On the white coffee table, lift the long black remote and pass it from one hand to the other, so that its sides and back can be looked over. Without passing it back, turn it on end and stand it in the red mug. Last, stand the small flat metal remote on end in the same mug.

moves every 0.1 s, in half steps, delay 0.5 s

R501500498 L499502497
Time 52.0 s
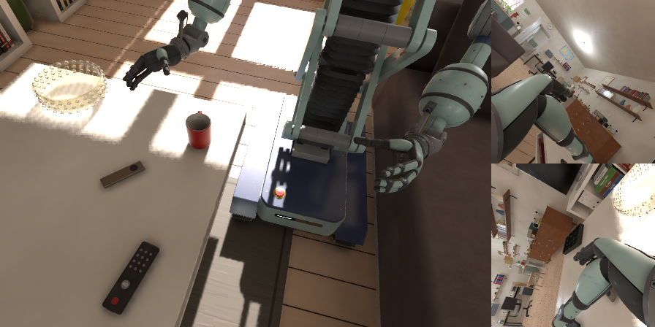C554 R440626409495495400405530503096t515488623i521606624m504606625r487607622e498559488 L569609334400495495494527596096t515512623i521394624m504394625r487393622e651578412

hold
Ri501500500r500489501
R498500499i502500500m501500500r500458494
Ri502500500m502500500r502437467
Rm502500500r503451448
Rr502479458
Rr501497480
Rr500499493
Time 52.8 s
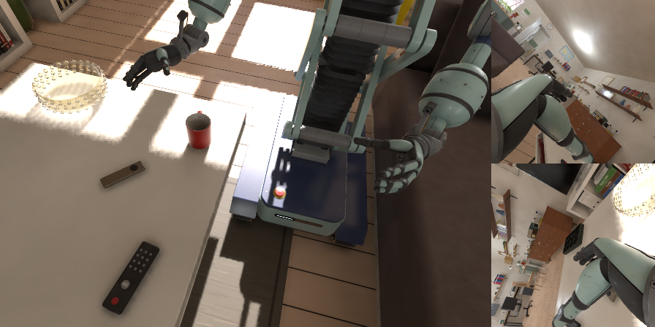C554 R440626409495495400405530503096t515488623i522605624m504606625r487589622e498559488 L569610334400495495494527596096t515512623i521394624m504394625r487393622e651578412

Rr500500495
hold
Li501500500r500511501
Li502500500m501500500r500542494
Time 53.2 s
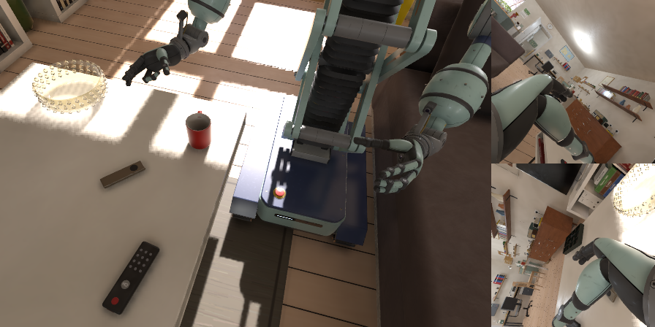C554 R439626409495495400405530503096t515488623i523606624m506606625r490540571e498559488 L569610334400495495494527596096t515512623i521394624m504394625r487393622e651578412

Li502500500m502500500r502563467
Lr503550448
Lr502522457
Lr501502478
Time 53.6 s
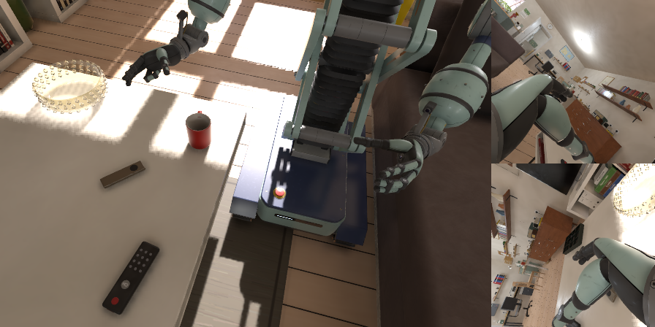C554 R439626409495495400405530503096t515488623i523606624m506606625r490540566e498559488 L569610334400495495494527596096t515512623i521394624m504394625r487394622e651578412

Lr500500492
Lr500499496
Re512500507 Lr500500498
Re528506505
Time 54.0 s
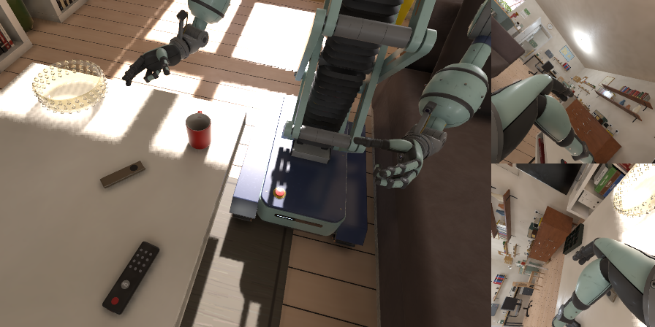C554 R439626409495495400405530503096t515488623i523606624m506606625r490540566e498559488 L569610334400495495494527596096t515512623i523394624m506394625r490461574e651578412

Re538512503
R501500498e541512500
Re539512499
R500500496e538512496
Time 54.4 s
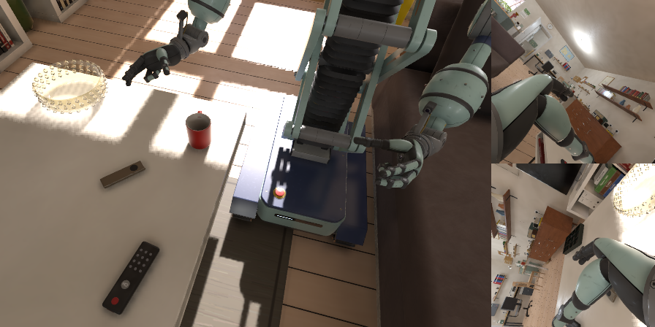C554 R439626409495495400405530503096t515488623i523606624m506606625r490540566e498559488 L569610334400495495494527596096t515512623i523394624m506394625r490460566e651578412

Re536512495
Re535512493
Re534512490
Re532510489
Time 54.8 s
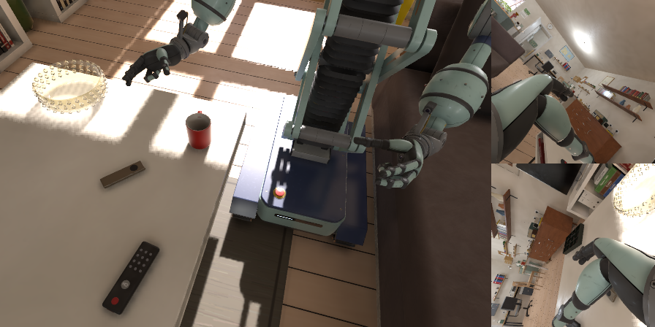C554 R440626409495495400405530503096t515488623i523606624m506606625r490540566e506563486 L569610334400495495494527596096t515512623i523394624m506394625r490460566e651578412

Re531510489
R499500497i500498501e531512487 Li500502501
R499496487504500502500t500503501i500493501m500496500e529508492 L497496497t500496501i500506501m500504500
R502492468508500501500t500505501m500495500e524502499 L493490497499502497500t500495501m500505500
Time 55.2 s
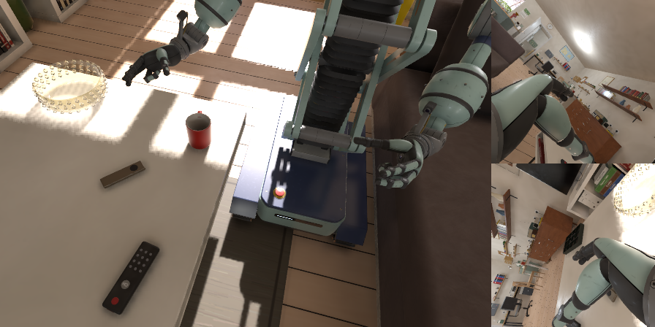C554 R440626409495495400405530504096t515488623i523606624m506606625r490540566e512566484 L569610334400495495494527596096t515512623i523394624m506394625r490460566e651578412

R504486443517502501500i501495500m500495500 L486482497495502496500t500496501m500505500e523494507
R505480420525504502500t500504501i501497500m500495500 L483476495493502495500t500496501m500501500e524494504
R508476402530504501500t500505500m500495500 L479468494492502493500t500492502i500503501m500503501r500500499
R506474395532504502500t500507501i500498500m500498500 L473460491490504492500t500499500i501500500m500502500r500500501
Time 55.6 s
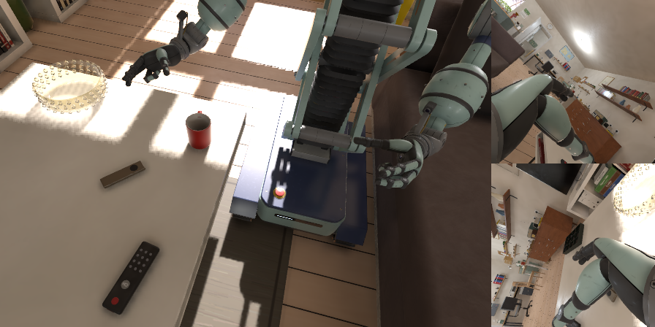C554 R440627409495496400405530504096t515488623i523604625m506606625r490540566e518569480 L568610334400495495494527596096t515512623i523396625m506394625r490460566e651578412

R506474390533504503500t500517502i499492501m500493500r500501498 L469454492489506491500e526494494
R506474390533506503500t500500499i500501500m500499500r500501500 L467450491487506490500r500500501e528492490
R508474391533506503500t500496499i500503500r500500501 L466450493487504488500e522494494
R508474391533504503500 L466448493487504488500e518496494
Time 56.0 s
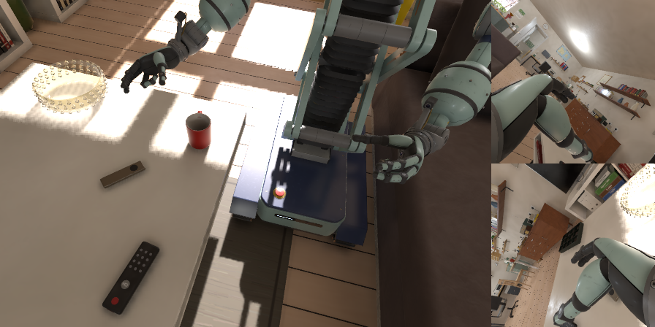C554 R441623393492513401405528511088t515495625i524596625m506598625r490540566e522570477 L565604334400499497496532595089t515505625i523401626m506399626r490460566e654577410

R506476390534504501500e457514446 L464448492489506491500
R506476390534504501500e433506442 L465448490489506491500
R505476392533506503500e434502430 L465450490487504490500
R505478392533506503500e457502409 L464450492487504488500
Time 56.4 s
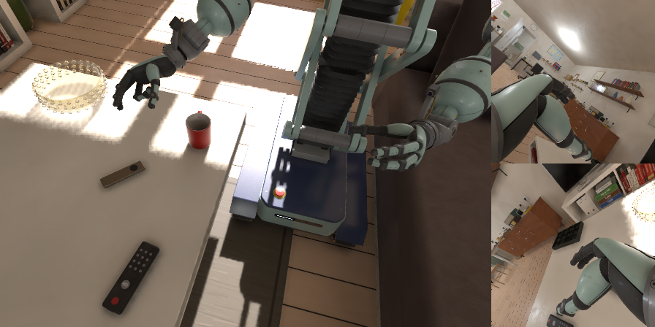C554 R442618369488536407405522521080t515501625i524595626m506596625r490541566e519574468 L558594332400507500503540592090t515506624i524401625m506401625r490460567e657576406

R504478389534504501500e477500391 L466448493489506489500
R504476389534504501500e480492384 L467448491489506491500
R507476388533504503500e466478382 L469452492489504491500
R504478389533506503500e472466378 L471456492489504491500
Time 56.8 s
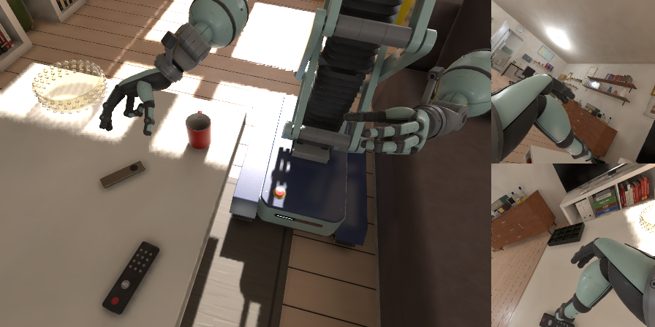C554 R443613346485557419405515529084t515498624i524597626m506596625r490540566e507577450 L551583331401514503509548587090t515506624i524401625m506401625r490460567e659575399

R502478395533506503500e483456378 L474462494490504492500
R505480398530504501500e482446387 L476470495492504494500
R502482416523502501500e486450412 L483478495495502496500
R498488441517502501500e496464442 L489484495497502497500
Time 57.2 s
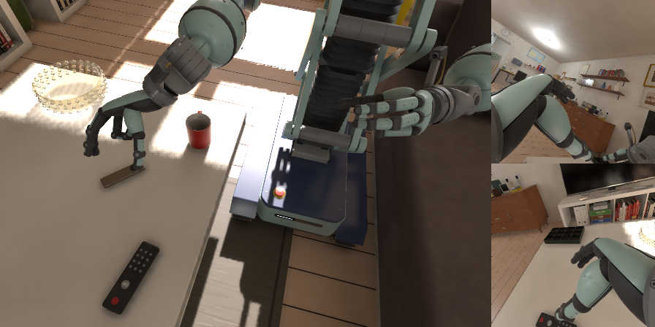C554 R445608323481575436406506534084t515498624i524597626m506596625r490540566e501574422 L544572330403522505516554582090t515506624i524401625m506401625r490460567e659573390

R498496467511502500500 L493492497
R500500485
L498500499
hold
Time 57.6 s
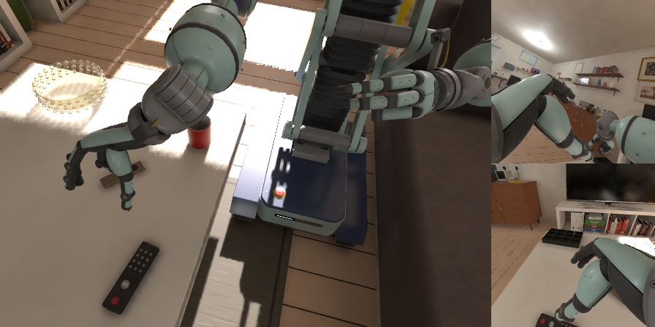C554 R446603304478586454407496538084t515498624i524597626m506596625r490540566e497562394 L539565329404527505521559578090t515506624i524401625m506401625r490460567e659570382

hold
hold
R496504494
R495506491 L498504495
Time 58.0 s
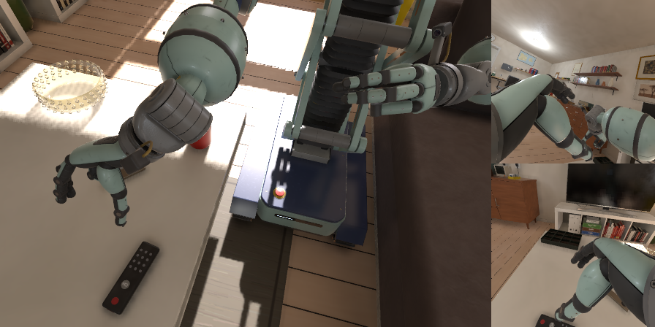C554 R446602300478588459408495538084t515498624i524597626m506596625r490540566e498558388 L538564329404528506522559578090t515506624i524401625m506401625r490460567e659570380

R495508491
hold
R498504495
hold
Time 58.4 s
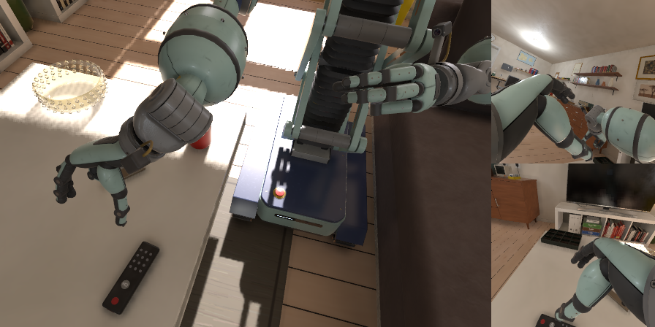C554 R446603300478588459408495538084t515498624i524597626m506596625r490540566e498558388 L538564329404528506522559578090t515506624i524401625m506401625r490460567e659570380

hold
R498506495 L499504497
R498512495e497526523 L499512497e507512514
R498522495e497536523 L499520497e508522512
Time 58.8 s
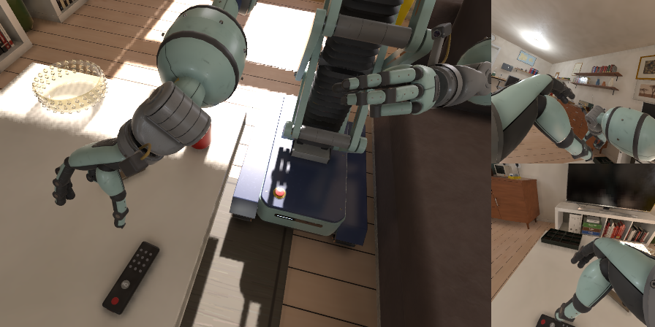C554 R446603299478588459408495538084t515498624i524597626m506596625r490540566e498557387 L538564328404528506522559578090t515506624i524401625m506401625r490460567e659570380

R498532495e497546523 L498528499e508532512
R498536495e497552523 L497534497e508538512
R498544495e497556523 L499544497e507544514
R498552495e498558521 L499550497e507546516
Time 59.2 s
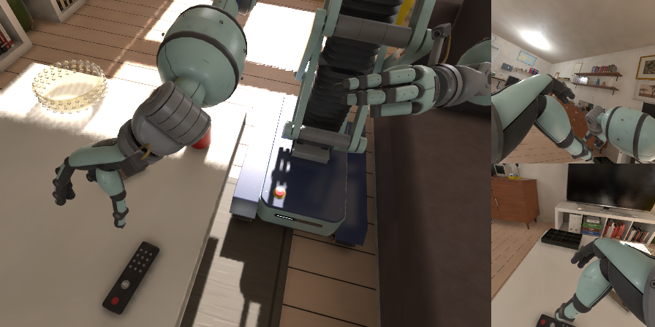C554 R446603300478588459408495538084t515498624i524597626m506596625r490540566e498557387 L538564328404528506522559578090t515506624i524401625m506401625r490460567e659570380

R498554495e500558522 L498552499e506548518
R498552495e500558522 L498548499e506546518
R498546495e498556521 L499544497e507544514
R500544496e497556523 L499542497e508544512
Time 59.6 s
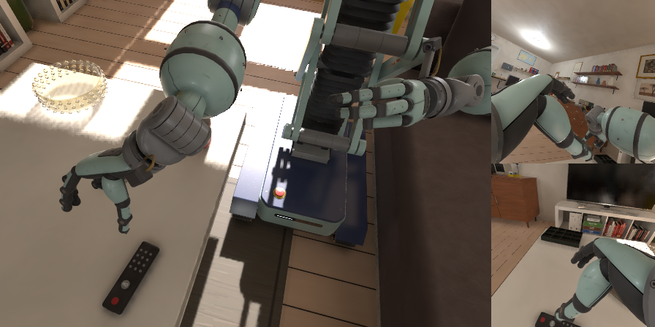C554 R446611300478588459408495538084t515498624i524597626m506596625r490540566e498565387 L538572328404528506522559578090t515506624i524401625m506401625r490460567e659578381

R500544496e497558523 L499542497e508544512
R497546497e498558521 L499544497e508544512
R498542495e498556521 L499542497e508544512
R498544495e498556521 L498542499e506544511
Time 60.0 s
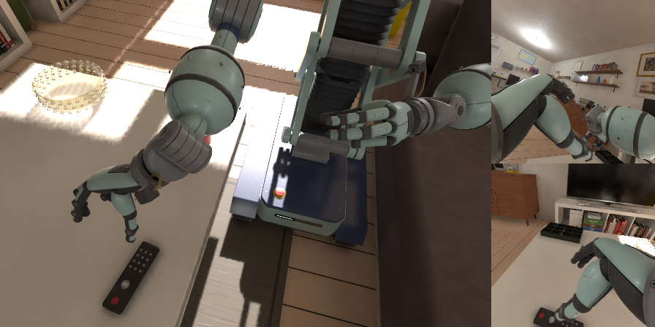C554 R446622300478588458408495538084t515498624i524597626m506596625r490540566e498574387 L538583328404528506522559578090t515506624i524401625m506401625r490460567e659587381

R498544495e498556521 L498540499e506544511
R497546497e498556521 L498544499e506544511
R498544495e498556521 L499542497e506544511
R498546495e499556519 L499544497e506544511
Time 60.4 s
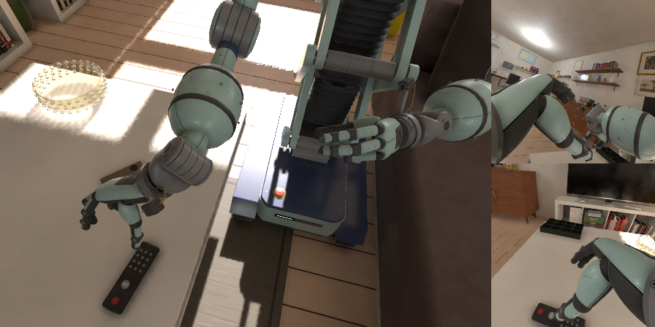C554 R446630300478588458408495538084t515498624i524597626m506596625r490540566e498581388 L538591328404528506522559578090t515506624i524401625m506401625r490460567e659594381

R500544496e497556518 L499542497e507544509
R500546496e498556521 L498544499e507544509
R498546495e499556519 L499544497498500499500e506544511
R498544495e499556519 L499542497e507544509
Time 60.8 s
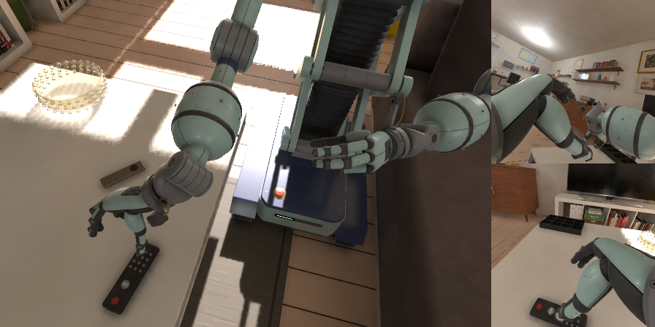C554 R446640300478588459408495538084t515498624i524597626m506596625r490540566e498593388 L538601328404528506522559578090t515506624i524401625m506401625r490460567e659605382

R500544496e497556518 L499542497e507544509
R499548497e497556518 L498546499e506544511
R497546497e497554518 L498546499e506544511
R497542497e497554518 L498542499e507544509
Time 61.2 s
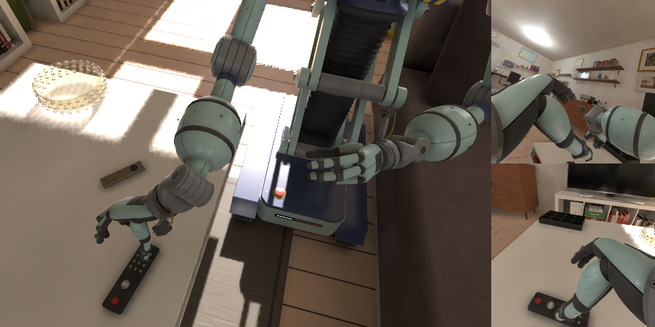C554 R446648300478588458408495538084t515498624i524597626m506596625r490540566e498600388 L538609328404528506522559578090t515506624i524401625m506401625r490460567e659612381

R498544495e498554516 L499542497e507544509
R500546496e499556517 L499542497e507544509
R500544496e499556517 L499544497e507544509
R499544497e498554516 L501544498e507544509
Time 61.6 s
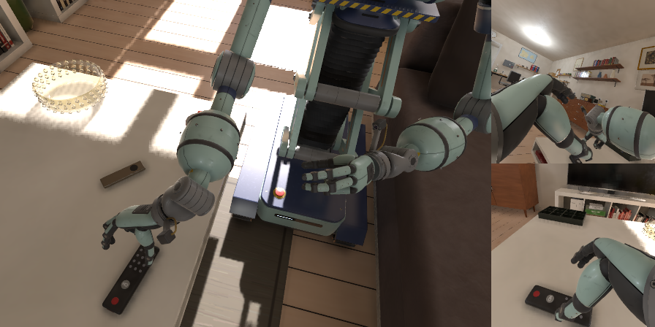C554 R446659300478588459408495538084t515498624i524597626m506596625r490540566e498611388 L538619328404528506522559577090t515506624i524401625m506401625r490460567e659624382

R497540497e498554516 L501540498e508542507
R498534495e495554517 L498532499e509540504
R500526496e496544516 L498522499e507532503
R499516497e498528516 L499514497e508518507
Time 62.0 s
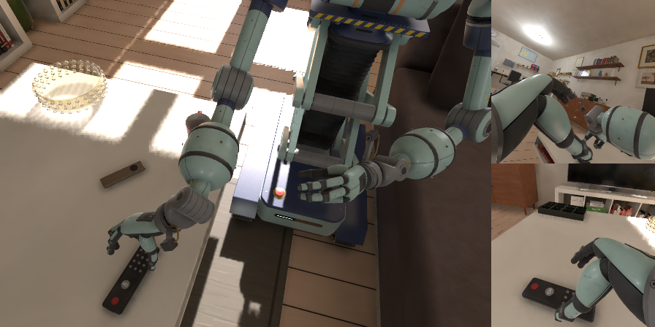C554 R446666299478588459408495538084t515498624i524597626m506596625r490540566e498618388 L538627328404528506522559578090t515506624i524401625m506401625r490460567e659631382

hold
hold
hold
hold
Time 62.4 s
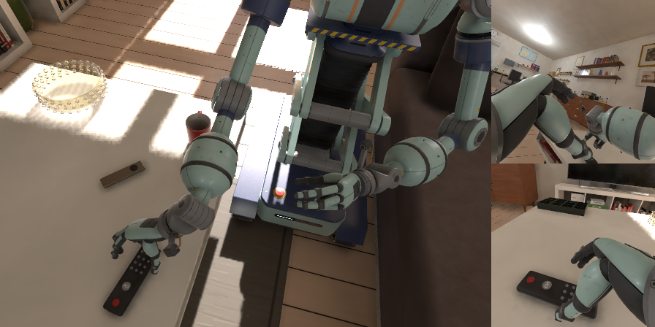C554 R446674299478588459408495538084t515498624i524597626m506596625r490540566e497629388 L538635328404528506522559578090t515506624i524401625m506401625r490460567e659641381

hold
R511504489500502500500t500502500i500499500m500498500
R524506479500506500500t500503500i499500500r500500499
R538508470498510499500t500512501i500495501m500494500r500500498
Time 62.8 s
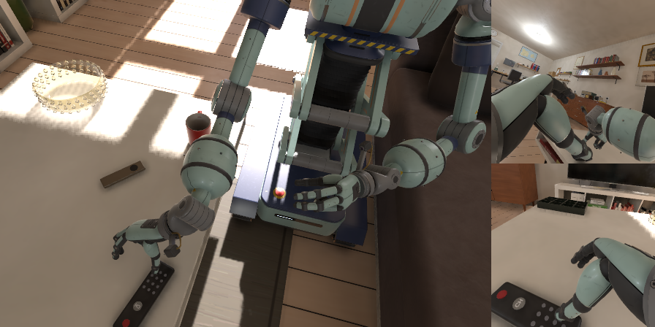C554 R446675300478588458408495538084t515498624i524597626m506596625r490540566e497630389 L538635328404528506522559577090t515506624i524401625m506401625r490460567e659642381

R546508467499512497500t500499500i500499500m500499500r500500499
R549508464499512497500t500497499i500499499r500500501
R546508462500512500500i500501499r500500501
R537508468500508500500t500498500
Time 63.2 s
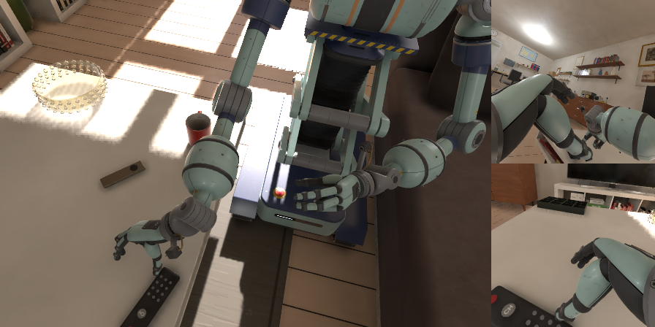C554 R448675298477588459408495540081t515500625i524596626m506595625r490540566e499629386 L538636328404528506522559577090t515506624i524401625m506401625r490460567e659642381

R525506476498506499500
R511508485
hold
R499506493
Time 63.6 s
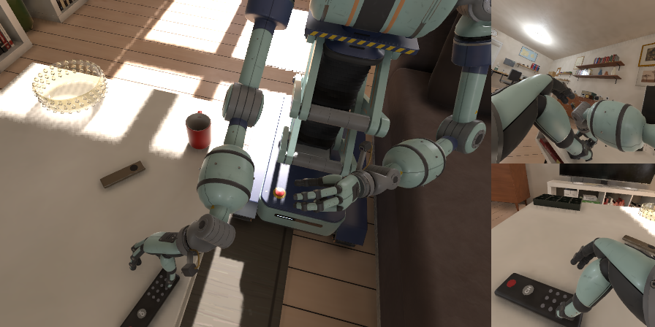C554 R457676292475588460412496547078t515500624i523594626m506594625r490540566e505624379 L538636328404528506522559577090t515506624i524401625m506401625r490460567e659642381

hold
hold
hold
R498504495
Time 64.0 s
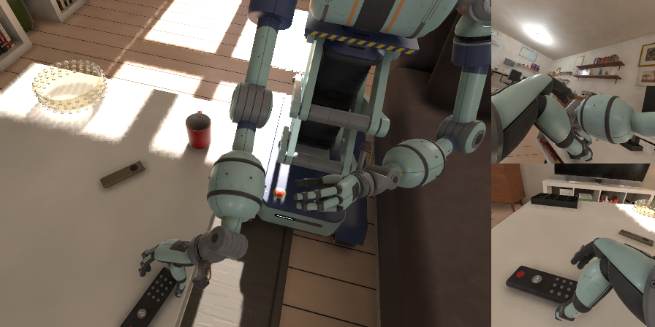C554 R462676289474588460414497550080t515499625i523594625m506594625r490540566e509618372 L538636328404528506522559577090t515506624i524401625m506401625r490460567e659642381

R500504496
hold
hold
hold
